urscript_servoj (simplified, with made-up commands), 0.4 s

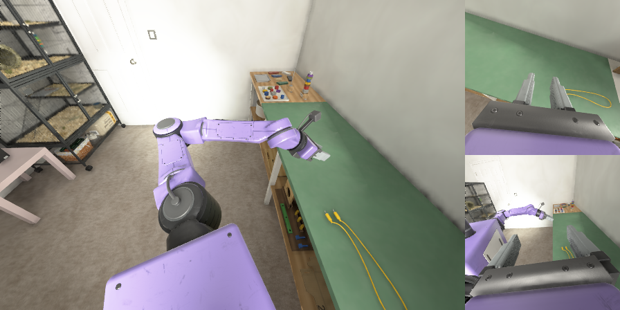R joints 151 113 70 135 137 71 -60, 314 -216 478, 25 97 -7, 97 -25 7, 94. L joints 108 96 80 133 48 54 24, 525 320 281, 84 -17 -52, -20 -98 0, 34. Torso joints 734. Base. Head 66 44. Camera 83 76 655, 29 66 -69, 91 -40 0
right: servoj([2.6375, 1.9731, 1.2154, 2.3645, 2.3850, 1.2306, -1.0536])
right: rq_move(0)
left: servoj([1.8921, 1.6686, 1.3941, 2.3285, 0.8372, 0.9377, 0.4216])
left: rq_move(164)
set_torso([0.734])
set_base([0.000, 0.000, 0.0000])
set_head([1.1541, 0.7650])

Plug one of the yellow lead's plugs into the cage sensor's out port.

right: servoj([2.6372, 1.9764, 1.2163, 2.3630, 2.3832, 1.2357, -1.0555])
left: servoj([1.8922, 1.6588, 1.3931, 2.3257, 0.8302, 0.9413, 0.4296])
set_base([-0.009, 0.000, 0.0810])
